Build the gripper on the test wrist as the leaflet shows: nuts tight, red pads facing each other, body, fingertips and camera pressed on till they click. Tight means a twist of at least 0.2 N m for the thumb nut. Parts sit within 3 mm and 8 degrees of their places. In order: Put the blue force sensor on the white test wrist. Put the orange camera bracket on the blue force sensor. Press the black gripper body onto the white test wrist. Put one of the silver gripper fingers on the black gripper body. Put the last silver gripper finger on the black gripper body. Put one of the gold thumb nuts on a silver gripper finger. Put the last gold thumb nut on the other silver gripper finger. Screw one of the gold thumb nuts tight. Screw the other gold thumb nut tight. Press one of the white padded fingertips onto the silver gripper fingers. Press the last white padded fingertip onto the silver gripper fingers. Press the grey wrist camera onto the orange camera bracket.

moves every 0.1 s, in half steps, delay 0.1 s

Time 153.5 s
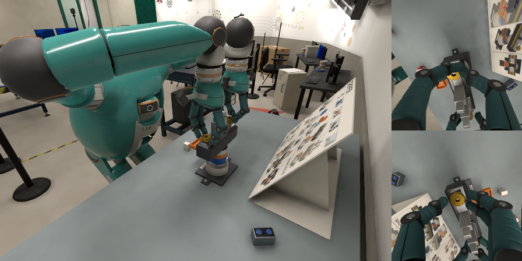C530 R505566353500600500440500580031t500476645i512524647m488524647e440516319 L527567380500600500552500415004t500512643i512504638m488478647e527521453

L496500501500544500500t500483491i500499501m500524490
L496502501500544500500t500484493i500497502m500525490
L496502501500540500500t500486493
L494500500500526500500t500487494i500497502m500524491
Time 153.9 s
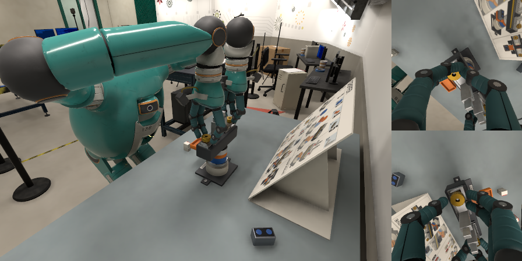C530 R506566354500600500440500580031t500476645i512524647m488524647e440516319 L527567380500600500522500402005t500513643i512503638m488479647e527522453

Li500497502m500522491
Lt500487494
Lt500488495m500521492
Lt500491496m500516494
L487500501t500497499i500499501m500506499
L483500502502494500500t500501500i500499500m500499500
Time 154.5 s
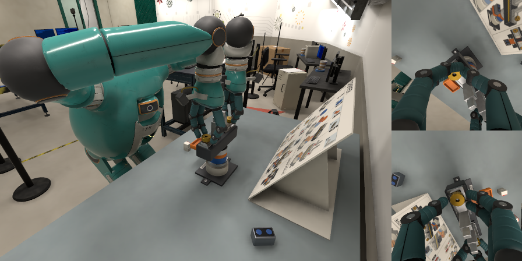C530 R506566354500600500440500580031t500476645i512524647m488524647e440516319 L527567380500600500520500402006t500514644i512503638m488479647e527522453

L483500502502456500500t500501500i500497501m500498500
L483500502500414500500t500502499i500495501m500496500
L487500503500394500500i500493502
L489500503500390502500i500491504m500498500
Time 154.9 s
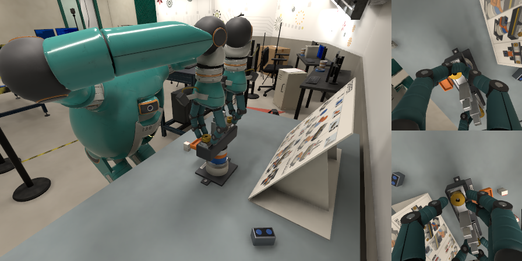C530 R506566354500600500440500580031t500476645i512524647m488524647e440516319 L527568380501600501559500419009t500517644i512507635m488476647e527520453

L489498503498388501500i500488506m500502500
L489498503498394500500i500485508m500503500
L489498503500434500500i500483509
L490498498500476502500i500482509m500505499
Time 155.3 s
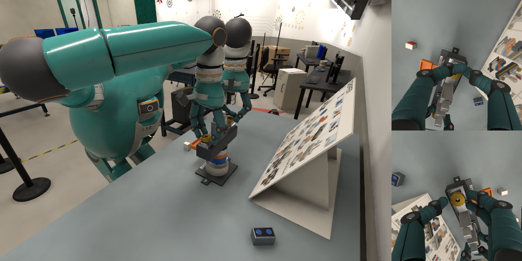C530 R506566354500600500440500580031t500476645i512524647m488524647e440516319 L526567382501600501599499484012t500518644i512505635m488474648e527518455

L491500494500494502500t500499500i500482508m500506498
L491500494i500483507m500507498
Li500483508m500502500
L489502493t500500502i500476512m500500501
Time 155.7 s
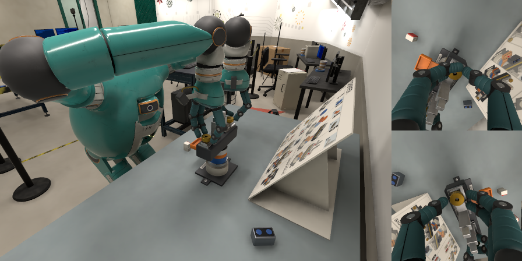C530 R506566354500600500440500580031t500476645i512524647m488524647e440516319 L526567382501600501599500487010t500517644i512502637m488478647e527518455

L488502489t500499502i500482511m500499500
L486502484498500501500i500484510
L484504481t500495498i500489507m500508498
L486506482497504503500t500480490i500498502m500520493
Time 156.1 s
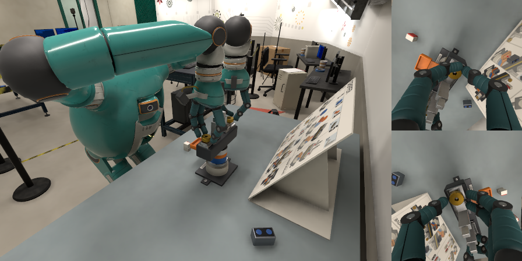C530 R506566354500600500440500580031t500476645i512524647m488524647e440516319 L526567382501600501599499487008t500516645i512502639m488479647e527518454

L486506482497518503500t500471483i500507498m500528489
L488504482498532501500t500475487i500504500m500523491
L488504482498540501500t500477488i500503500m500520492
L486504482498542501500t500479490i500500501m500518493
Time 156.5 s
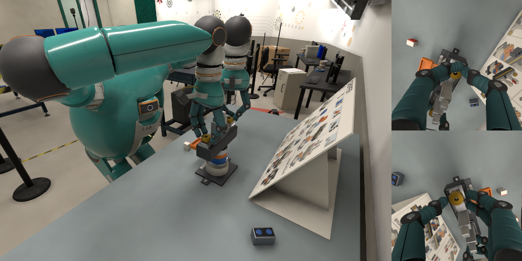C530 R506566354500600500440500580031t500476645i512524647m488524647e440516319 L527567382500600501595500469005t500515644i512504638m488481646e527519454

L486504482498544501500t500482491i500498502m500517494
L486504482498546501500t500484493i500497503m500516495
L484506481498546501500m500515495
L484506481498544501500t500485494
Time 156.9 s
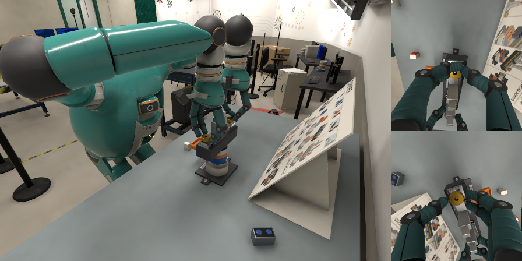C530 R506566354500600500440500580031t500476645i512524647m488524647e440516319 L527566381501600500579500438007t500515644i512501640m488480647e527520454

L484508483500544502500t500486494i500498502m500514495
L482508483500546502500t500487494
L482510483500546502500t500488495i500499501m500513495
L481510485497546503500
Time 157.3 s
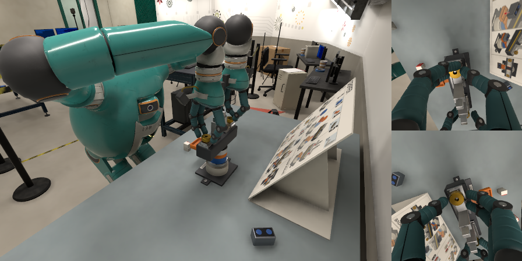C530 R506566354500600500440500580031t500476645i512524647m488524647e440516319 L527566381501600500556500417008t500513643i512497642m488480647e527520453

L481512485499546504500t500488495i500502500m500515495
L481512487499544504500
L481514487500544502500t500493498i500503500m500514496
L481514487500542502500t500494498
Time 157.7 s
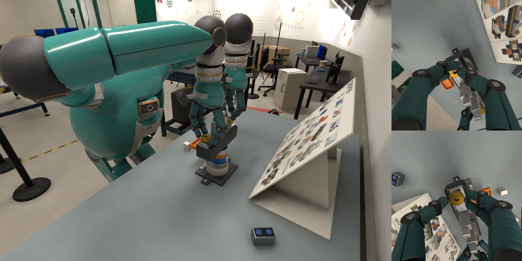C530 R506566354500600500440500580031t500476645i512524647m488524647e440516319 L527565380501600500531499405005t500509642i512495643m488480647e527521453

L480516489501528504500t500493497i500505498m500514495
Lt500493497i500506498
Lt500495498i500505498m500512496
L480516489499504504500i500505499
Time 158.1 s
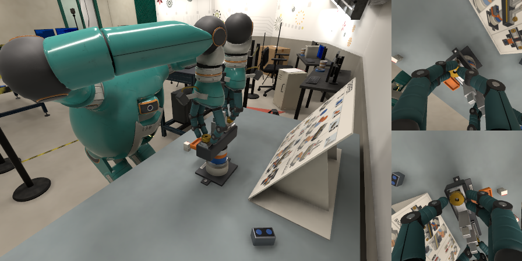C530 R506566354500600500440500580031t500476645i512524647m488524647e440516319 L527565380501600500521500402005t500509642i512494644m488482646e527521452

Lm500511497
L480518489t500497499i500503499m500508498
L476524490t500499500i500501500m500503500
L471530491501494504500t500501500i500499500m500499500
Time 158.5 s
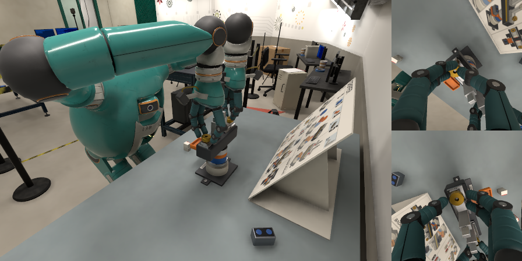C530 R506566354500600500440500580031t500476645i512524647m488524647e440516319 L527565380501600499521499402005t500509642i512494644m488480647e527521453

Re498500500 L471532491500456506500t500502500i500498500m500499499e500506498
L471530491500416506500t500504501i500496501m500498500
L471528493500396506500t500505502i500494502m500498500
L471528493500392506500t500506503i500492503
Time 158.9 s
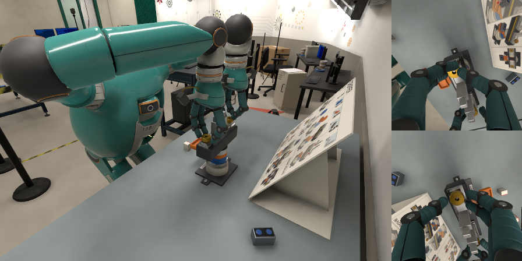C530 R506566354500600500440500580031t500476645i512524647m488524647e440516319 L527566381501600499567499426006t500510640i512498640m488477647e527520454

L469524490500390506500t500506503i500488505m500499499
L470520488500396506500t500503502i500483508m500500499
L475514485499434504500i500477512m500502500
Lt500498500i500470514m500504500
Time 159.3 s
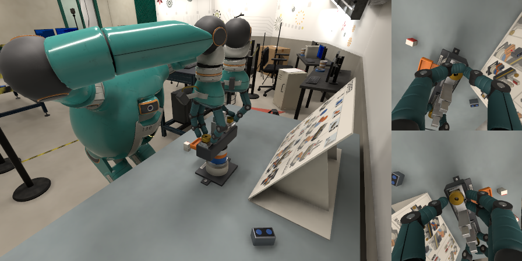C530 R506566354500600500440500580031t500476645i512524647m488524647e440516319 L526568382500600500599500485011t500519644i512508633m488474647e527518455

Lt500497499i500464516m500506500
Lt500496499i500459516m500508499
Lt500502501i500467516m500504499
L478508482499498504500t500488496i500486510m500515495
L478506480t500474487i500498505m500526490
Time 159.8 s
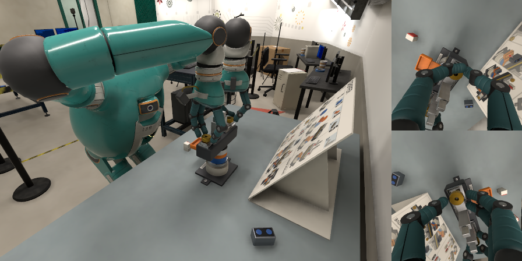C530 R506566354500600500440500580031t500476645i512524647m488524647e440516319 L526568382500600500599501487010t500518644i512508634m488475647e527518454

L481506479t500464478i500505500m500534484
L483506479498504501500t500465478m500533485
L483506479498518501500i500504500m500533485
L483506479498532501500t500466479
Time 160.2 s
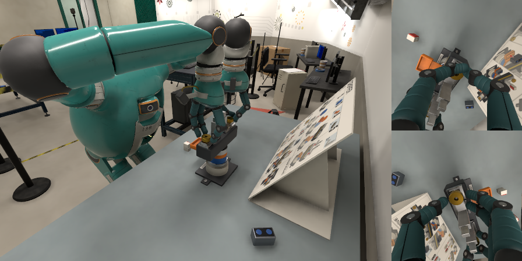C530 R506566354500600500440500580031t500476645i512524647m488524647e440516319 L526568381499600501598501482007t500517644i512511634m488475647e526519454

L480506481497538503500t500467481i500501501m500532486
L480506481495542503500t500469482m500530487
L479506484498544501500t500470483i500499502m500529487
L479504486498544501500t500472484i500497503m500527488
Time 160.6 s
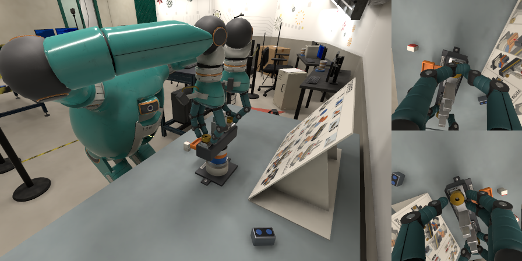C530 R506566354500600500440500580031t500476645i512524647m488524647e440516319 L526568380500600500587501450003t500516643i512513633m488479647e526520453

L480504489498542501500t500473486i500496504m500525489
L482506491500542502500t500474487
L484508498501542502500t500477488i500497504m500515494
L485508502500544502500t500483492i500496506m500500502
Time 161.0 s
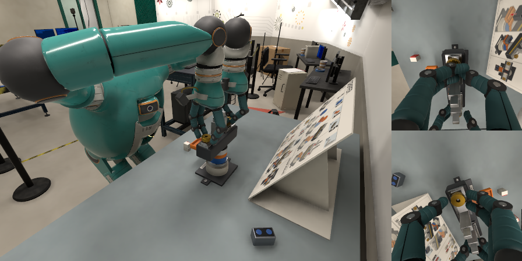C530 R505566353500600500440500580031t500476645i512524647m488524647e440516319 L524568377499600500570500428000t500508641i512512634m488500638e526521451

L492506506500542502500t500489496i500493507m500495504
L492508506501542502500t500494499i500490509m500492505
L493508504502542500500t500496499i500489509m500491504
L493510502502542500500t500498499i500487509m500492503
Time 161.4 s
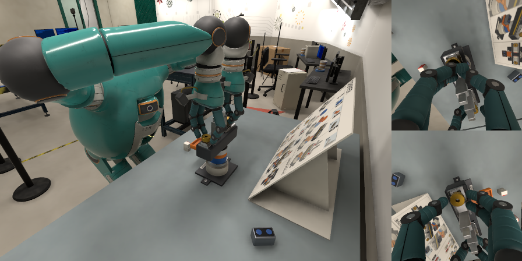C530 R505566354500600500440500580031t500476645i512524647m488524647e440516319 L524567378499600499544500410000t500510644i512511636m488493643e526521452

L493510502501542502500t500499500i500486509m500494502
L493510502501540502500t500501500i500485509m500495502
L494510500500526502500
Lt500502500m500497501
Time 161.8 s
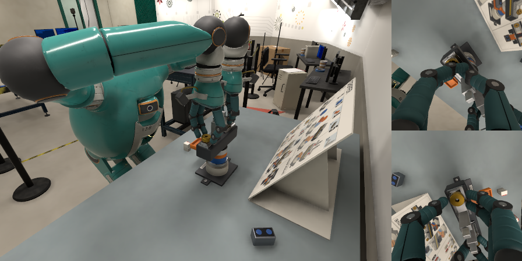C530 R505566354500600500440500580031t500476645i512524647m488524647e440516319 L524567378499600499519499402000t500511644i512511637m488487646e527522452

Lt500501501m500499501
hold
L496510501t500501501i500485510m500499500
L502510509504500501500t500504501i500481510m500498500
L507510514504492499500i500478510m500499500
L509510515504452499500t500510501i500473510m500495501
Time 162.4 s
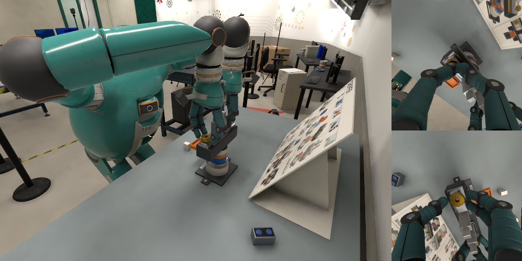C530 R505566353500600500440500580031t500476645i512524647m488524647e440516319 L524567379500600500520500402000t500512645i512511636m488484646e527522452

L507510512504410501500t500510501i500470510m500495500
L505510512502390500500i500463512
L503508513502386500500i500455514
L500506516504384501500i500447514m500499500e499482512
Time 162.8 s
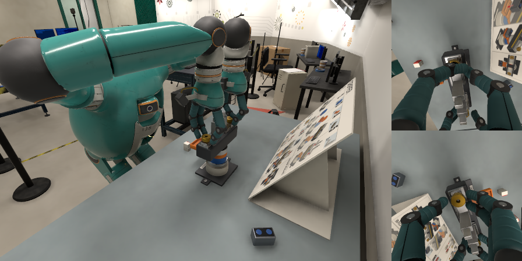C530 R506566353500600501440500580031t500476645i512524647m488524647e440516319 L526568378500600500580499440011t500521646i512510633m488478647e527521453

L496506517503392503500i500441514e499484510
L488506514501432502500i500436513m500507499
L481508501500474502500i500438510m500512498
Li500471504m500506499
